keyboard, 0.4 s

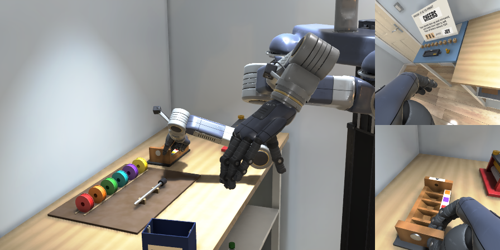R -97 626 1781, -47 84 26, 48 0 88, 8, tips 17 35 124, 26 57 126, 9 58 126, -10 43 56, -22 41 51. L 112 343 842, 0 100 0, 92 0 39, 96, tips 15 12 123, 21 -106 124, 4 -106 125, -13 -107 122, -28 -104 102. Base. Camera 682, -1 28 96, 100 3 0

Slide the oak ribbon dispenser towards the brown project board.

R> s6 x8 thumb -1 -13 7 index 2 7 4 middle 2 9 6
